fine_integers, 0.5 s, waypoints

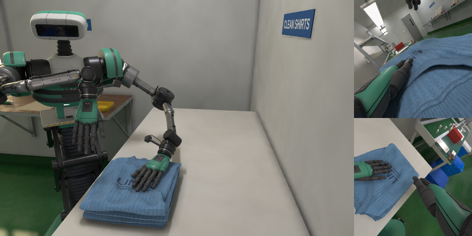R 443 30 206, -29 13 -95, 86 -40 -32, 28, tips 55 104 74, 26 143 97, 4 150 106, -18 145 97, -39 123 86. L 560 181 1, 15 -32 -94, -60 72 -34, 30, tips 55 -104 74, 27 -143 97, 5 -154 102, -17 -146 96, -40 -123 85. Base. Camera 1398 -137 589, -84 44 -32, 47 88 0
44252,3000,20581,-24026,-15401,2586,2787,5532,10372,7442,2624,14307,9729,409,15011,10624,-1756,14495,9746,-3945,12253,8564,55989,18056,121,-10152,28876,-5551,2964,5523,-10377,7422,2676,-14326,9725,454,-15357,10217,-1720,-14557,9648,-4007,-12294,8525,0,0,0

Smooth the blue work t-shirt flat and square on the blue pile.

44317,3015,20550,-24021,-15397,2589,2803,5611,10381,7443,2621,14319,9716,409,15320,10214,-1749,14508,9732,-3941,12268,8498,55881,18090,-946,-10204,28959,-5426,2978,5497,-10407,7428,2646,-14345,9717,371,-15348,9919,-1838,-14376,9804,-3946,-12212,8519,-19,10,2
